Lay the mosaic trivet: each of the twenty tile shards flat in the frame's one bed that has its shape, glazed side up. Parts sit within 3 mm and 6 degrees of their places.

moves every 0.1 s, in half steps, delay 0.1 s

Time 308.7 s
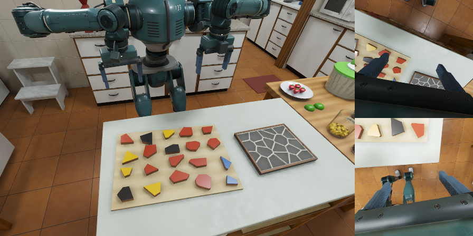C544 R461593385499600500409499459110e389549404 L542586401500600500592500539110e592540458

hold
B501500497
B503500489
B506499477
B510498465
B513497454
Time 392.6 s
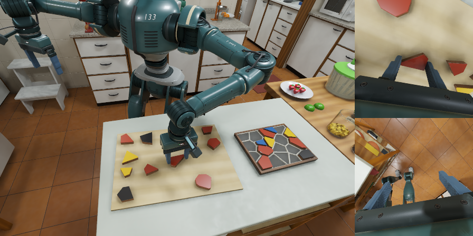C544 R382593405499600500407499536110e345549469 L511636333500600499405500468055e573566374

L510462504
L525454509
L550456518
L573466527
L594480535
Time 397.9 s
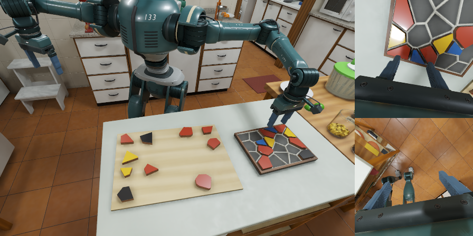C544 R382593405499600500407499536110e345549469 L609627370502600499406501466061e604561446

L385498469501492501500e504500460
L383500467501492501500e503500451
L383500467501492501500e500502442
L383500467501492501500e499502432
L383502467500490503500e495502425
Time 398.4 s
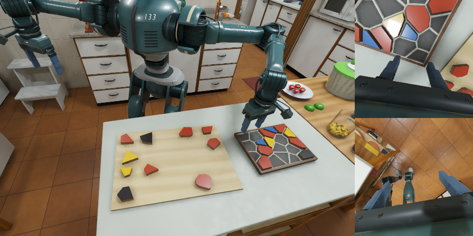C544 R382593405499600500407499536110e345549469 L581626362501600500408501460061e605561435

L385504469500490503500
L385506469500492500500
L389512470500492500500
L416518475
L447520485500496503500
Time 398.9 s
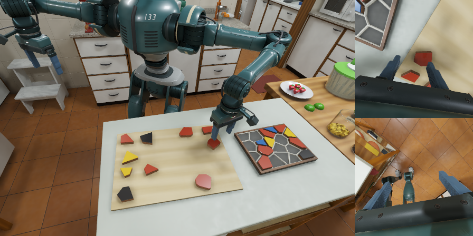C544 R382593405499600500407499536110e345549469 L550628354501600500412500453061e601561412

L478514494
hold
L500500500500500500500
hold
hold
L501508499499500499500
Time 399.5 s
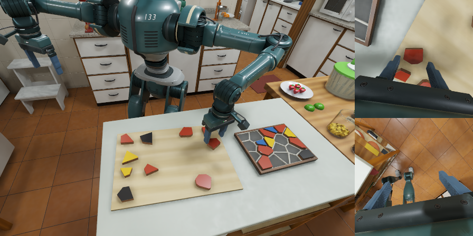C544 R382593405499600500407499536110e345549469 L546631353500600500413500452061e598562406

L503518497497500500500
L501528499
L501528499
L500520500
L500508500499500499497
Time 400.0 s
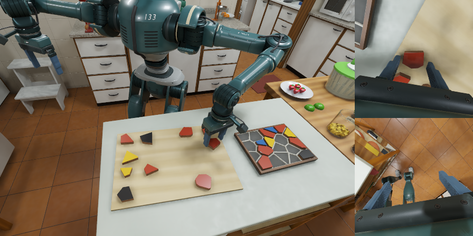C544 R382593405499600500407499536110e345549469 L546636353500600499412499452061e598562405

hold
L500500500500500500497
hold
L500500500500500500497
hold
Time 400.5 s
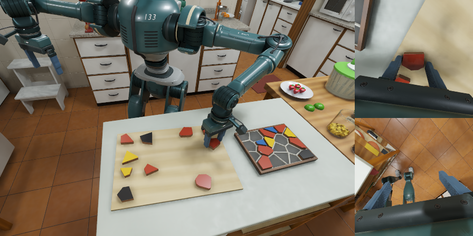C544 R382593405499600500407499536110e345549469 L546637353500600499412500452055e598562405

L500500500500500500497
hold
L500500500500500500497
hold
L500498500
L500488500
L501474501500502500500
